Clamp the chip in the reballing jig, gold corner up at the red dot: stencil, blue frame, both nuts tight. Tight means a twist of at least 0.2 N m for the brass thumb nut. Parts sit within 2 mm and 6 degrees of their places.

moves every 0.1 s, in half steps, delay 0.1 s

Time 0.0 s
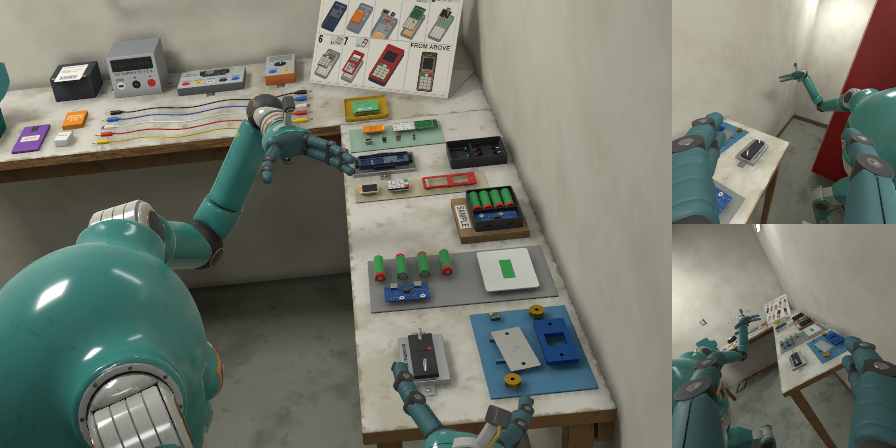C531 R515675445507507599590542490126t500425646i512574647m488574647e458723386 L468678593536507407408486463126t500575645i512426647m488426647e406733629

hold
B505498500
B516493500
B531487500
B541482500
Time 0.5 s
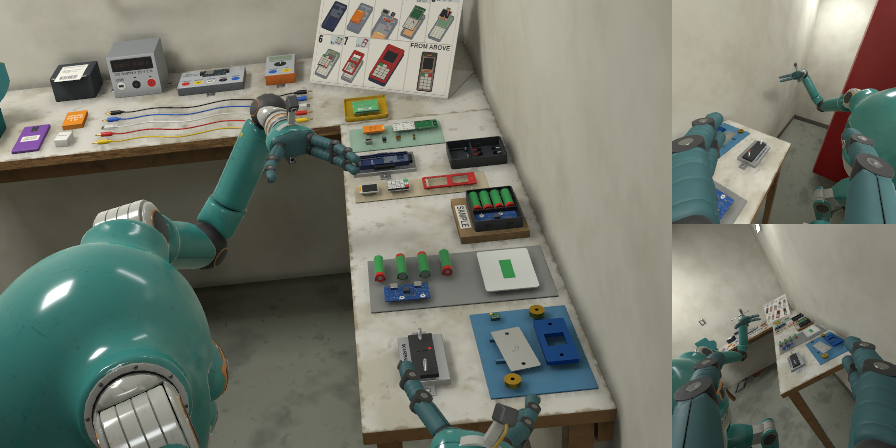C531 R519674444507507599591541490126t500425646i512574647m488574647e461723385 L472678592537507407408487463126t500575645i512426647m488426647e409733629

B544481500
B538483500
B526488500
B511495500
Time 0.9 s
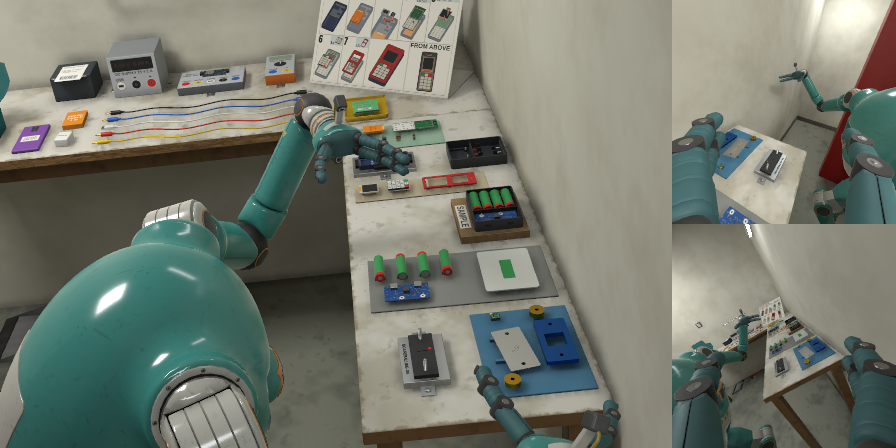C531 R540675440507507599590542491126t500425646i512574647m488574647e480723382 L492679589536507407408486463126t500575645i512426647m488426647e428733625

hold
hold
hold
hold
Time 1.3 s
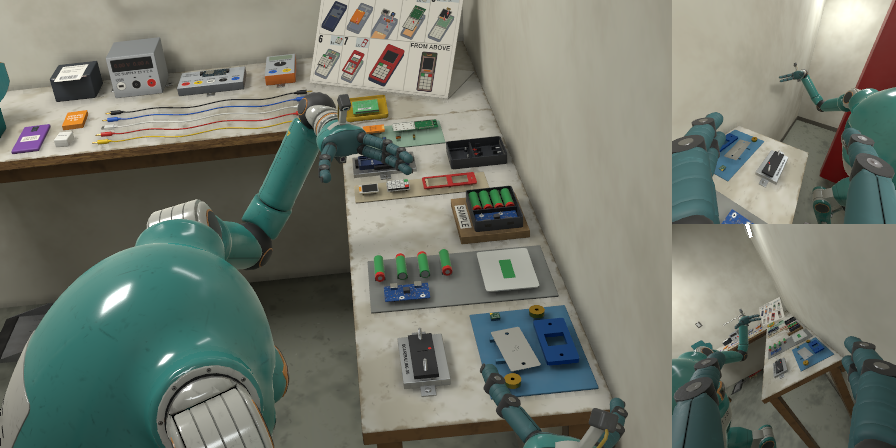C531 R540675440507507599590541491126t500425646i512574647m488574647e483723382 L492678589536507407408487463126t500575645i512426647m488426647e431733625

hold
hold
hold
hold
L501502499t500496500i500504500m500504500
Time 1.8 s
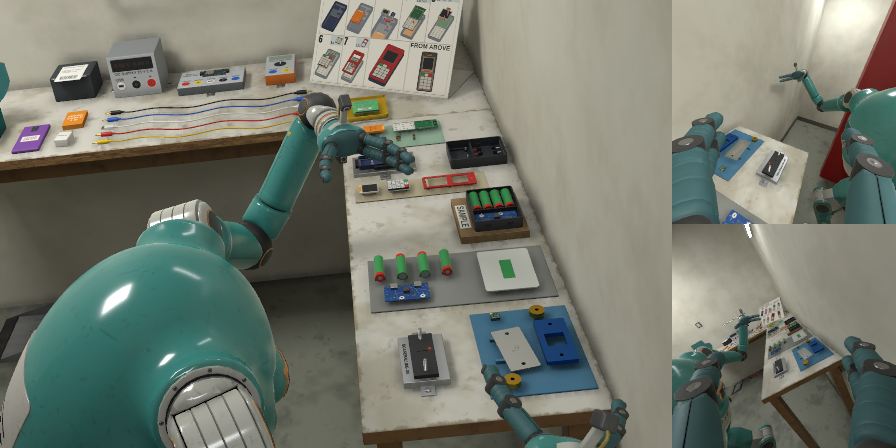C531 R540675440507507599590542490126t500425646i512574647m488574647e483723382 L493678588537507407408486463126t500575645i512426647m488426647e431733625

L504504498500500503500t500488500i500512500m500512500
L508506497497500506500t500488500i500512500m500512500
L512510495496500507500t500490500i500511500m500511500
L515514492496498510500t500493500i500511500m500511500
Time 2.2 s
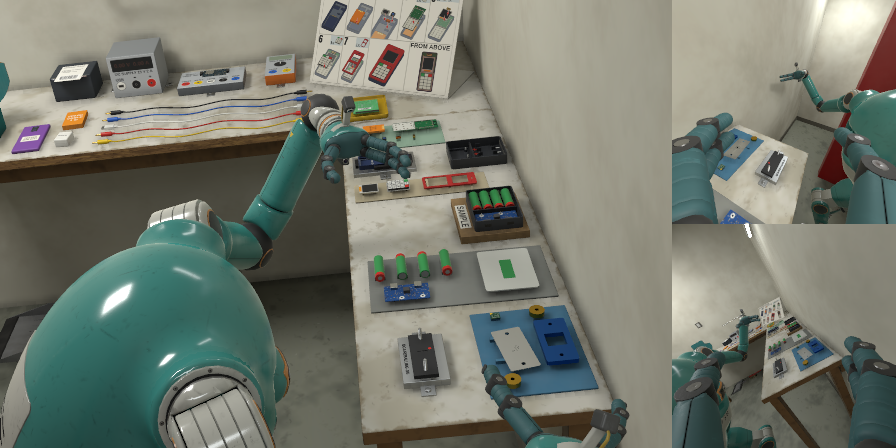C531 R540675440507507599590542491126t500425646i512574647m488574647e483723382 L494679588536507407409484463109t500564646i512438647m488438647e431733625

L519518491496498513500t500494500i500511500m500511500
L526520489498498517500t500494500i500511500m500511500
L530522487500498521500t500494500i500511500m500511500
L533526484504498525500t500493500i500511500m500511500
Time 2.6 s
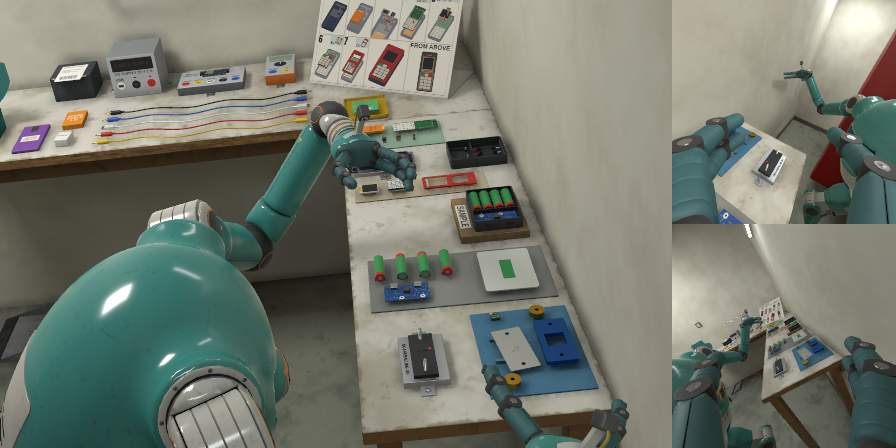C531 R540675440507507599590542490126t500425646i512574647m488574647e483723382 L500684585536510407412471462087t500556646i512451647m488451647e431733625

L537530482507496528500t500492500i500511500m500511500
L541530481511494529500t500491500i500512500m500512500
L543530479516494530500t500491500i500512500m500512500
L544532478520492532500t500491500i500512500m500512500
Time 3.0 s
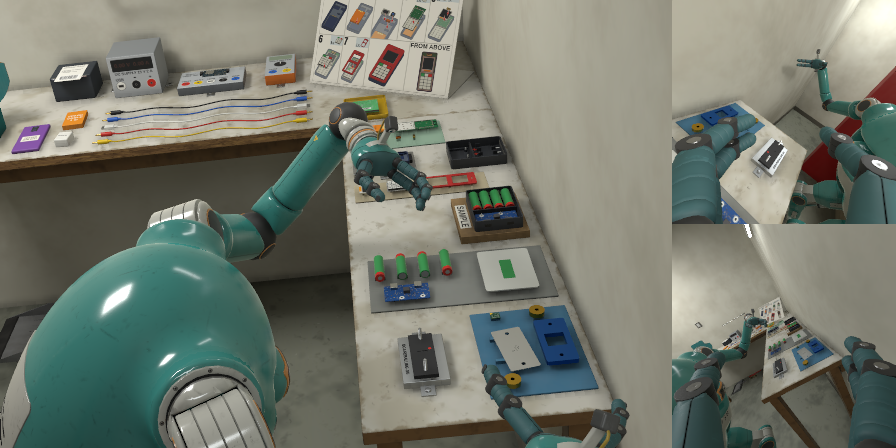C531 R540675440507507599590542490126t500425646i512574647m488574647e483723382 L508690582535523409420457458067t500547646i512463647m488463647e433729627

L546532479523492534500t500492500i500512500m500512500
L546532479526490534500t500489500i500513500m500513500
L544532478527488533500t500488500i500513500m500513500
L543534479529488531500t500488500i500512500m500512500
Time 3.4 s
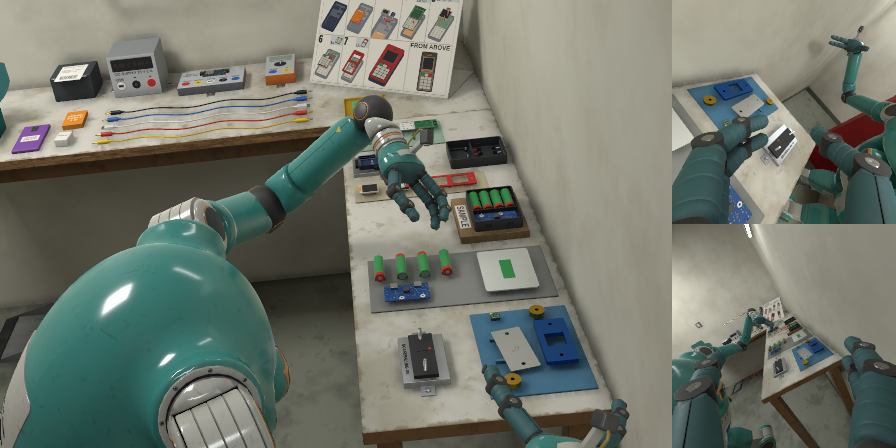C531 R540675440507507599590542490126t500425646i512574647m488574647e483723382 L518698577532547418436447445042t500536646i512477647m488477647e440718632

L543534479529486531500t500487499i500506499m500506499
L540536480530484530500t500487499i500505499m500505499
L540538480530482530500t500490500i500501500m500501500
L540538480531482528500t500495498i500506498m500506498
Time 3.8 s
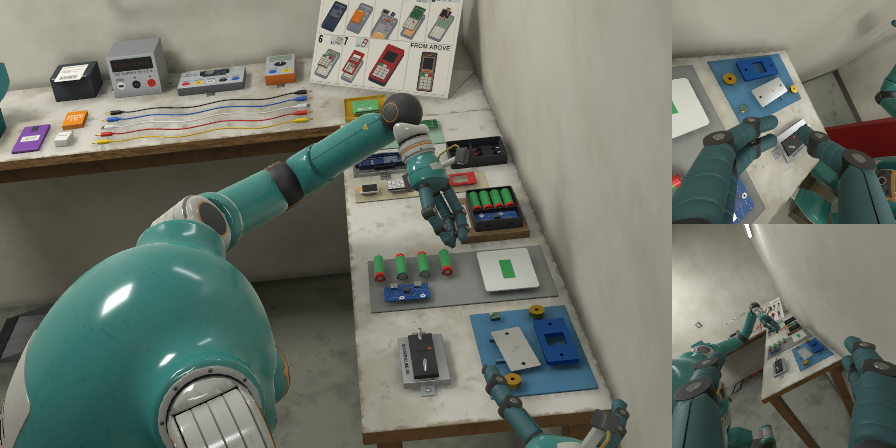C531 R540675440507507599590542490126t500425646i512574647m488574647e483723382 L527706573525571434455448427018t500521645i512486646m488486646e450706632

L539540481531480528500t500498500i500501500m500501500
L536542481531480525500t500495499i500503499m500503499
L533546481531480522500t500487496i500508497m500508497
L529546483531480522500t500499500i500499500m500499500
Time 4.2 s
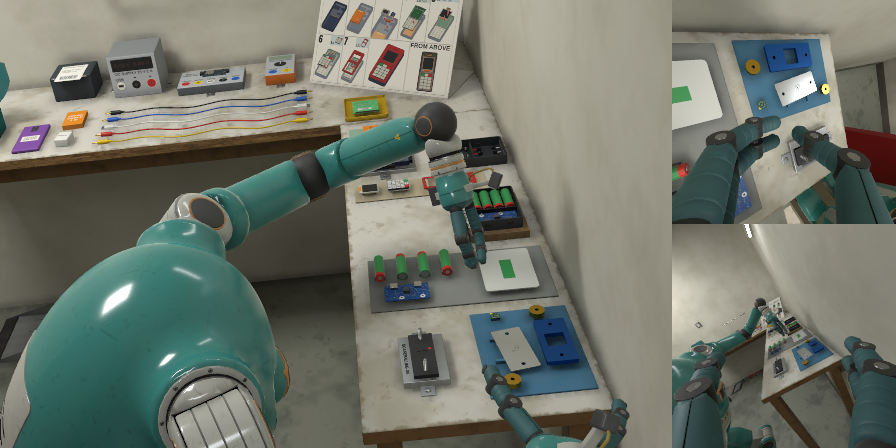C531 R540675440507507599590542490126t500425646i512574647m488574647e483723382 L535716569517588456477460411010t500516645i512489646m488489646e464699627

L526544486532480521500t500495498i500504499m500504499
L522542488532482518500t500504502i500495502m500495502
L515540489529484515500t500502502i500496502m500496502e539474468
L508534494525486511500t500503502e526468480
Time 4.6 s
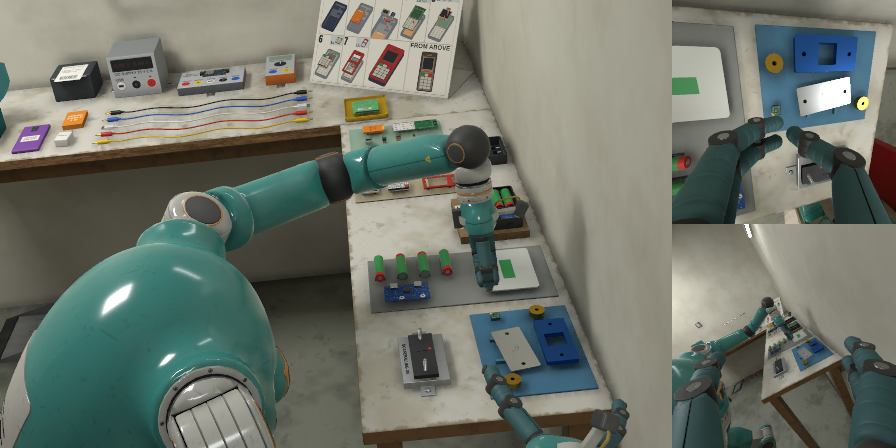C531 R541675440507507599590542490126t500425646i512574647m488574647e483723382 L540727566506598483497483401006t500513644i512489646m488489646e478694617

L506528497520490507500e520474483
L503524497516492506500e518486484
L503520497513496506500
L501514499509498505500
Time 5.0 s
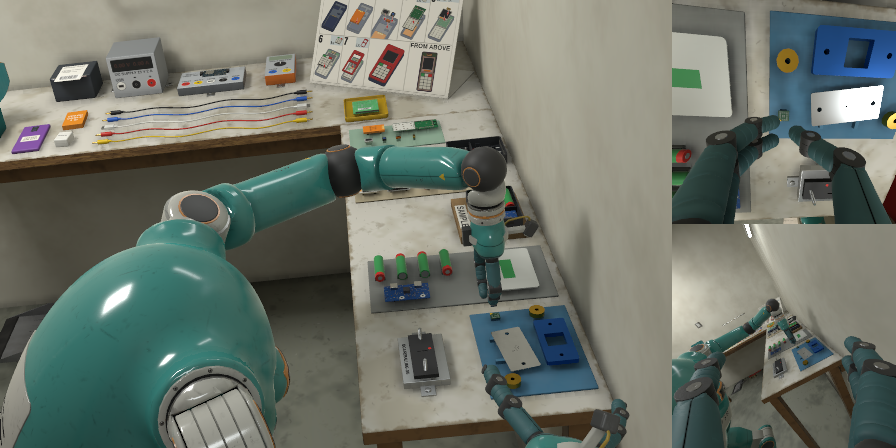C531 R540675440507507599590542490126t500425646i512574647m488574647e483723382 L541731566501600495503495400010t500514645i512487647m488487647e482691614

L500508500e503492497
L500502500503500500500e499490501
L500500500e499496501
hold
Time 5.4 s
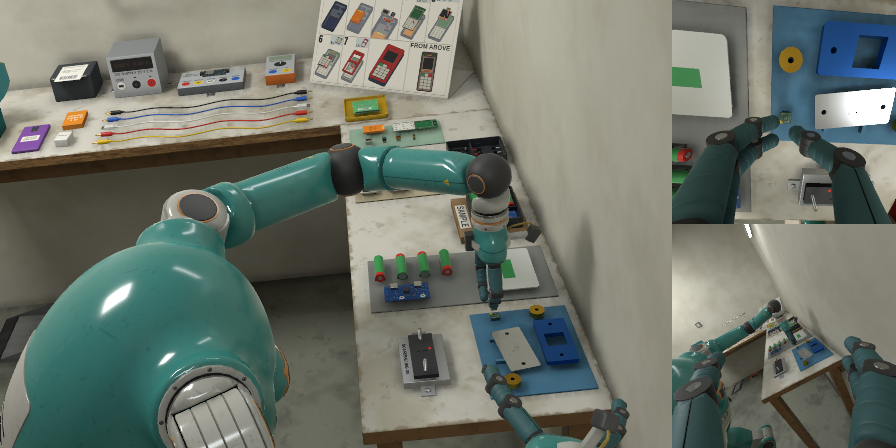C531 R540675440507507599590542490126t500425646i512574647m488574647e483723382 L541733566500600499504499400010t500514645i512487647m488487647e483689612

hold
L503502500
L503506500
L503514500500498500500
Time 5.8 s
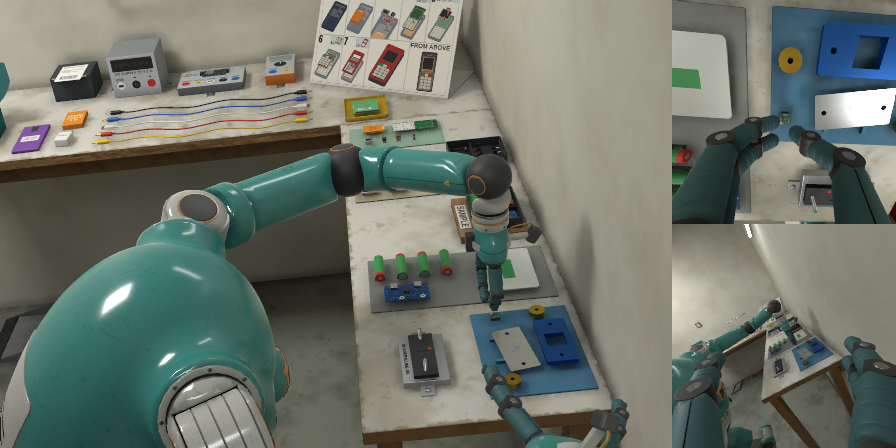C531 R540675440507507599590542491126t500425646i512574647m488574647e483723382 L541734566500600499503499400010t500514645i512487647m488487647e483690612

L503518500
L501520499
L500520500
L500516500
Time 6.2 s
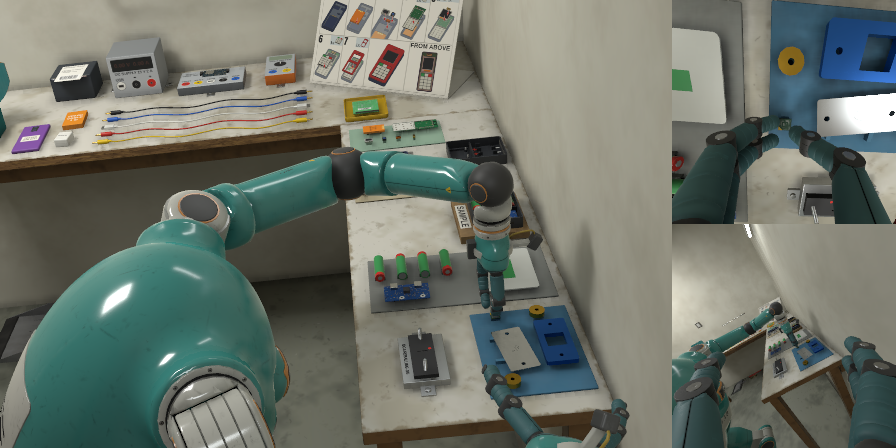C531 R540675440507507599590542491126t500425646i512574647m488574647e483723382 L542738566500600499504499400010t500514645i512487647m488487647e483692612

L500510500
hold
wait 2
Lt500496500i500505500m500505500
hold
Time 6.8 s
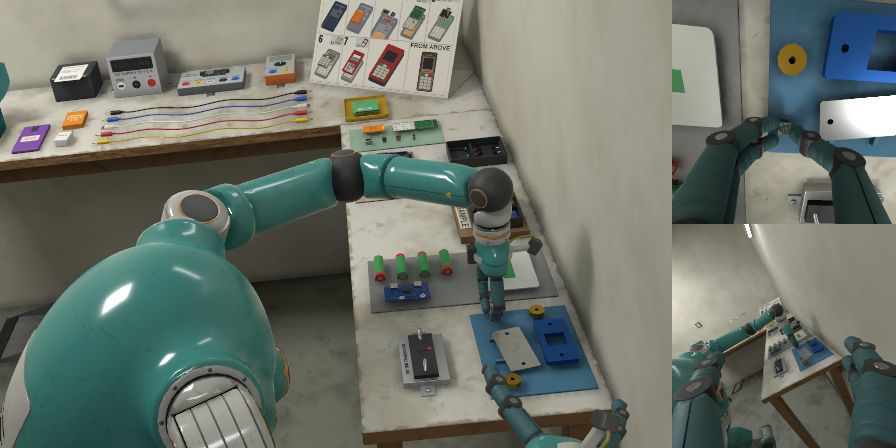C531 R540675440507507599590542490126t500425646i512574647m488574647e483723382 L542739566500600499504499400010t500514645i512487647m488487647e483692612

Lt500495500i500506500m500506500
Lt500495500i500506500m500506500
Lt500495500i500500499
Lt500499500i500502499m500501499
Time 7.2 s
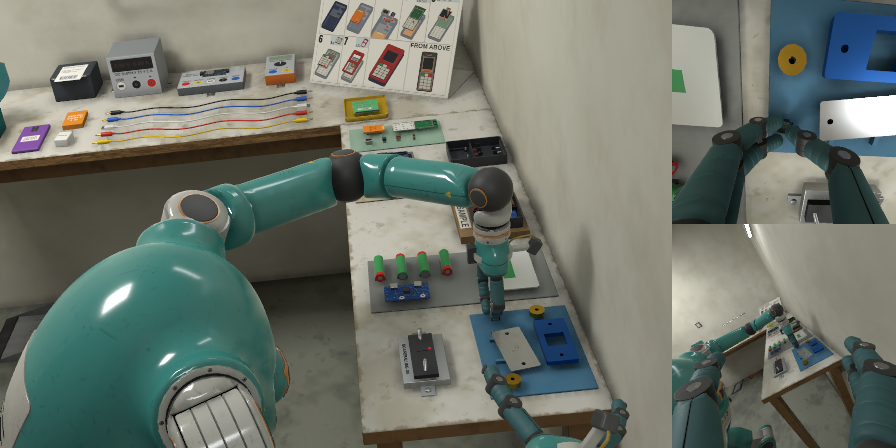C531 R540675440507507599590542491126t500425646i512574647m488574647e483723382 L542739566500600499504499400000t500509645i512492647m488493647e483692612

Lt500497498i500504498m500503498
Lt500494496i500508497m500504497
Lt500492496i500509497m500505498
hold
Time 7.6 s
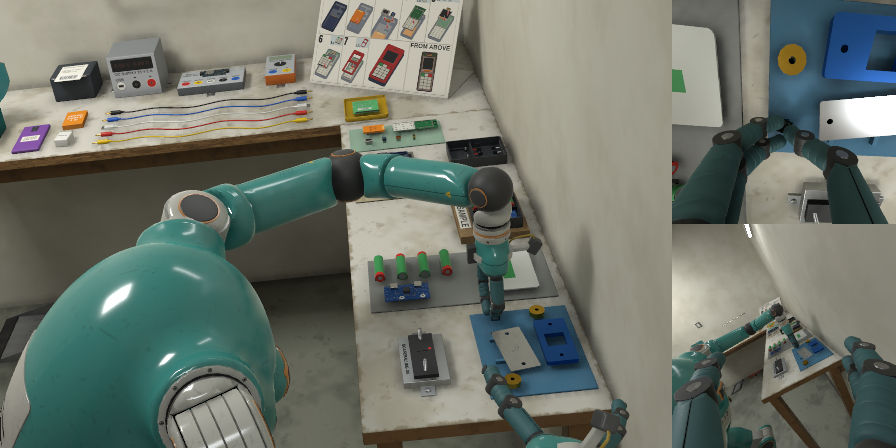C531 R540675440507507599590542491126t500425646i512574647m488574647e483723382 L542739566500600499504499400000t500508645i512492647m488496645e483692612

hold
hold
hold
hold
L500498500
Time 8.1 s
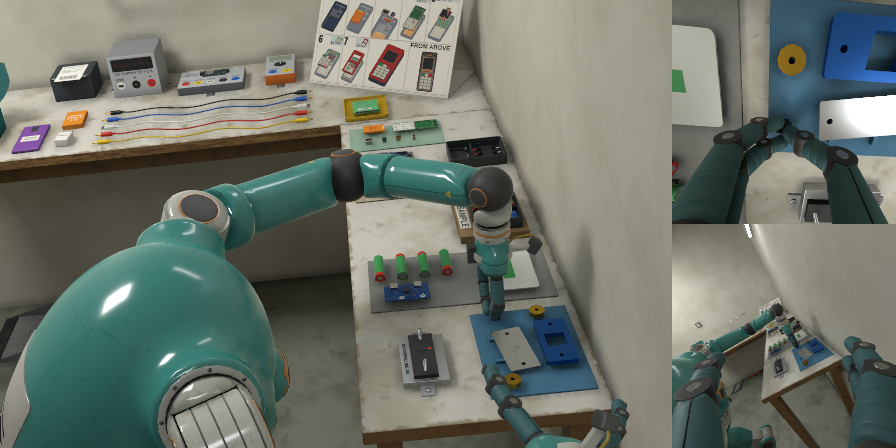C531 R540675440507507599590542491126t500425646i512574647m488574647e483723382 L542739566500600499504499400000t500507645i512492647m488498645e483692612

L500492500
L500480500
L500468500
L496460496500512500500
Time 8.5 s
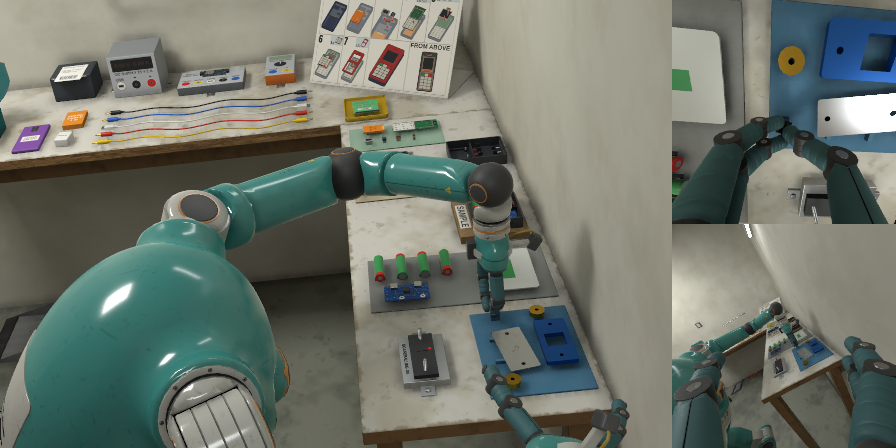C531 R540675440507507599590542491126t500425646i512574647m488574647e483723382 L542736566500600499504499400000t500507645i512492647m488498645e483691612

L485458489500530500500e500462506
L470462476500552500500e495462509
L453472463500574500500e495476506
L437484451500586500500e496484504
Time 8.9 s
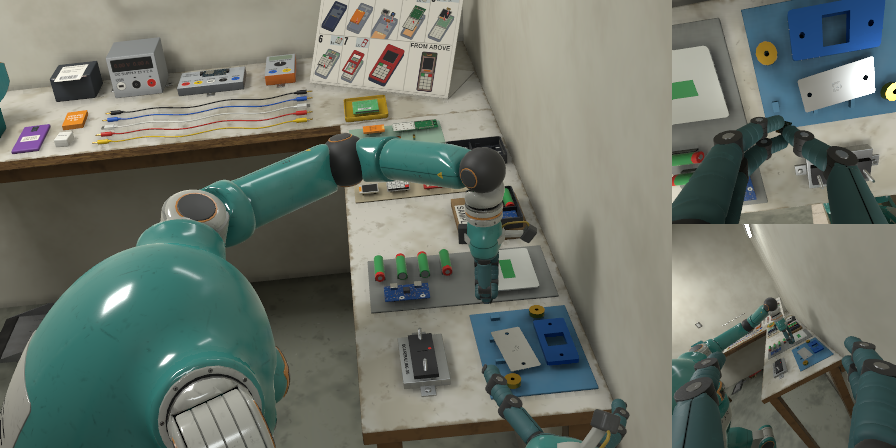C531 R540675440507507599590542491126t500425646i512574647m488574647e483723382 L537727562500600499475499403000t500507645i512492647m488498645e483685613

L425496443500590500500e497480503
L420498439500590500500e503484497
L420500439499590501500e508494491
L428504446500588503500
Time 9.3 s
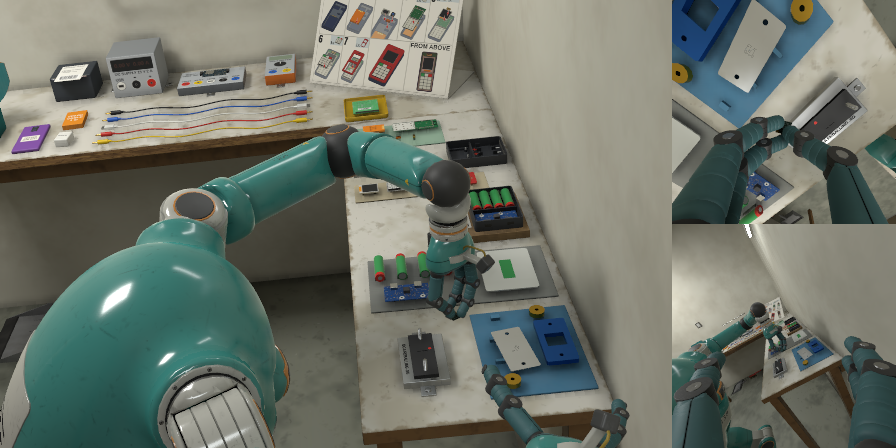C531 R540675440507507599590542491126t500425646i512574647m488574647e483723382 L519726548500600500415500448000t500507645i512492647m488498645e483681613

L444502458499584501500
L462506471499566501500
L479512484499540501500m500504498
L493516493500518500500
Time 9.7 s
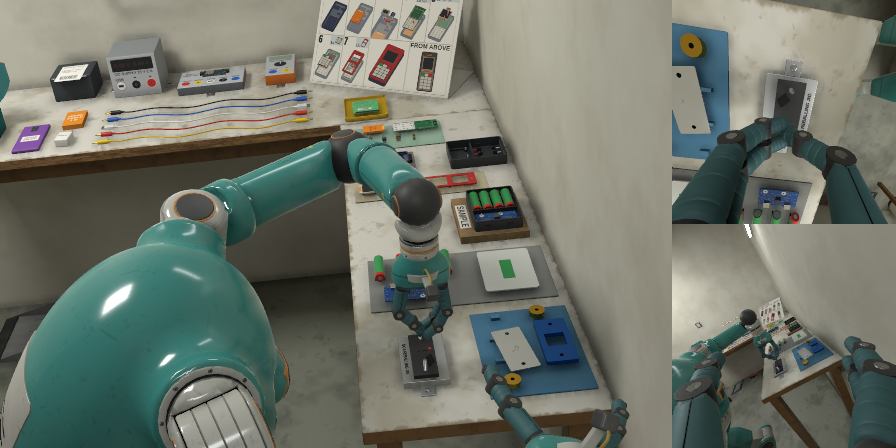C531 R540675440507507599590542491126t500425646i512574647m488574647e483723382 L510727541499600500400499494000t500505644i512497646m488497645e485683611

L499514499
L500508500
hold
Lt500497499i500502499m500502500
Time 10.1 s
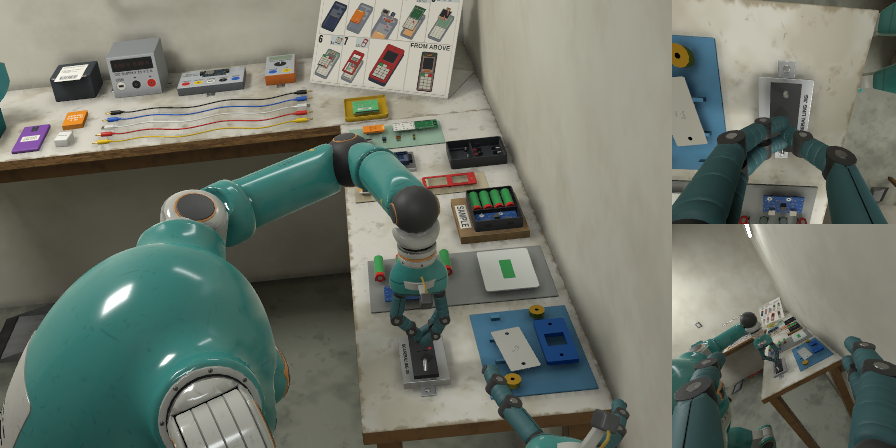C531 R540675440507507599590542490126t500425646i512574647m488574647e483723382 L509729541499600500400499496000t500505644i512497646m488498645e485684611

Lt500500501i500499500m500499500
Lt500500501i500500501
L501500499500492500500i500499500m500499500
L503498497500478500500t500503500i500496500m500496501
L501498496500456500500t500507500i500493500m500492501
L501496493501430501500t500508500i500492500m500491501
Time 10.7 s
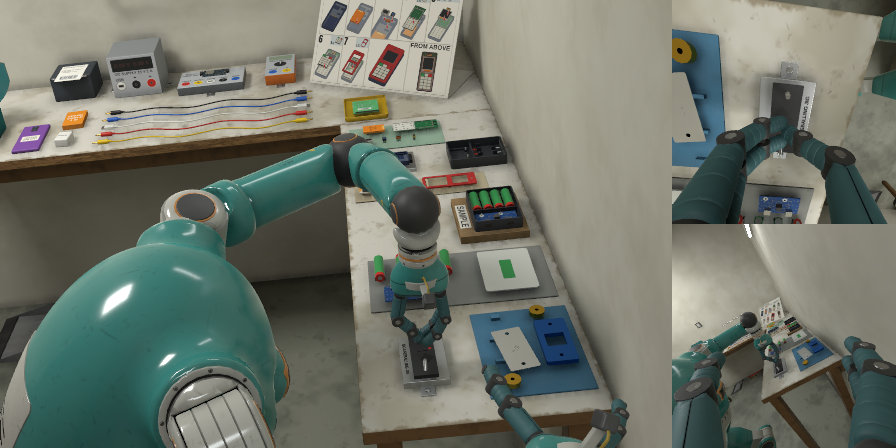C531 R540675440507507599590542491126t500425646i512574647m488574647e483723382 L510729540499600500401499484000t500507645i512494646m488495646e485684610

L500496492501412501500
L501498493500404500500
L501500496500402500500
L501500499500400500500e499490501
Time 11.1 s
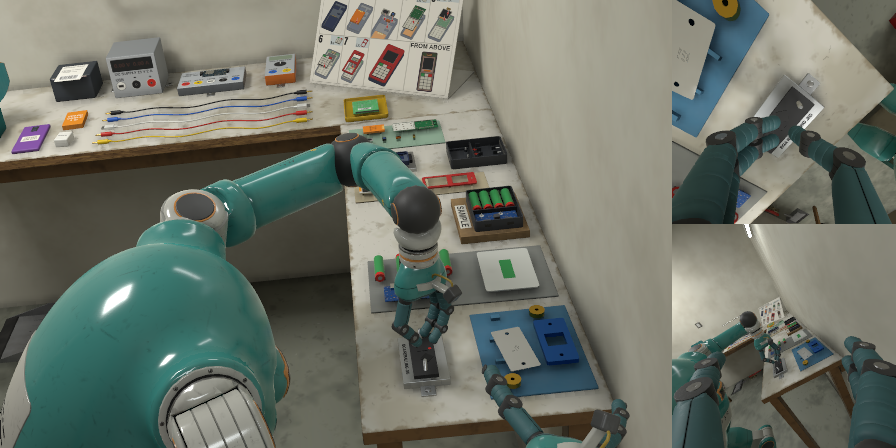C531 R540675440507507599590542491126t500425646i512574647m488574647e483723382 L510729539499600500432499427010t500514645i512487646m488487647e486683609

L500500500500400500500
L500500500500400500500
L500502500501400501500
L500500500501402501500
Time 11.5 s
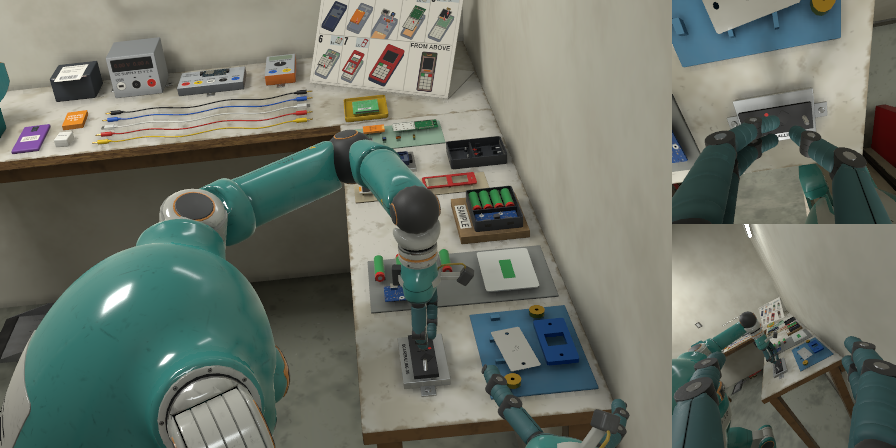C531 R540675440507507599590542490126t500425646i512574647m488574647e483723382 L510729539500600499500499400010t500514645i512487646m488487647e486682609

L500500500500402500500
L499502501500404500500
L499504501500420500500
L500502500500444500500
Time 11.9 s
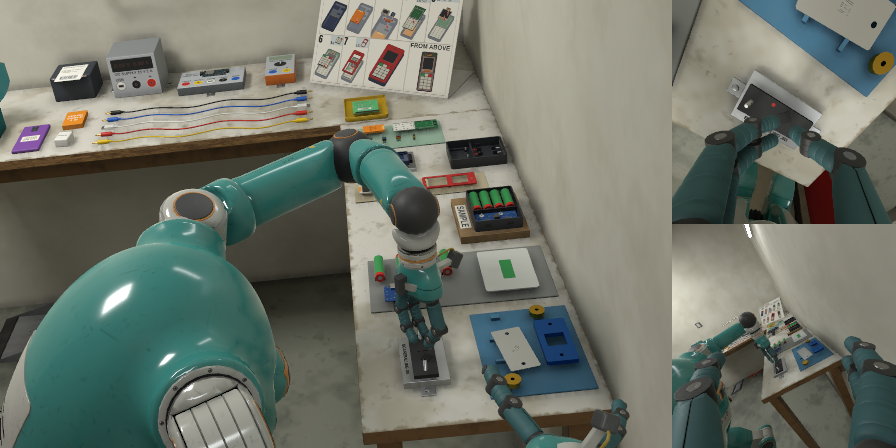C531 R540675440507507599590542491126t500425646i512574647m488574647e483723382 L510729539501600500566499424010t500514645i512487646m488487647e486681610

L500500500499468501500
hold
L500500500500498500500
hold
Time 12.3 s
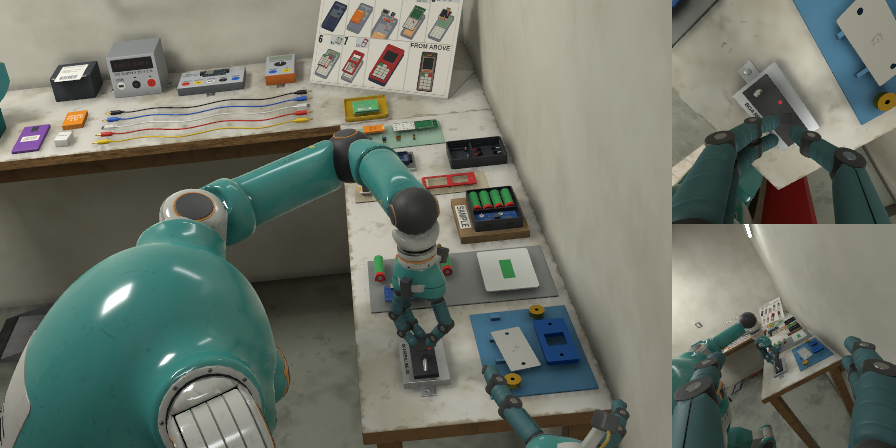C531 R540675440507507599590542491126t500425646i512574647m488574647e483723382 L510729539500600499580499439010t500514645i512487646m488487647e485681610

hold
L501502499500500500500
L501506499
L501512499
L501516499e500500500
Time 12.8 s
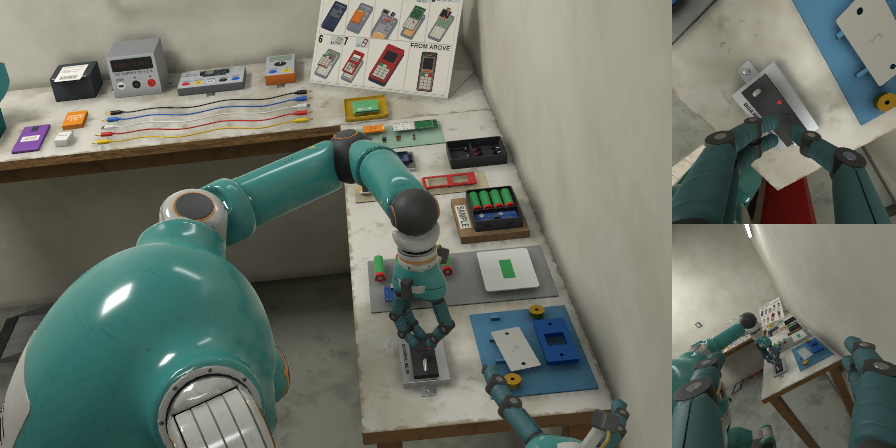C531 R540675440507507599590542491126t500425646i512574647m488574647e483723382 L510730538501600499580499440010t500514645i512487646m488487647e486682610

L501518499
L501520501
L500520500
L500518500
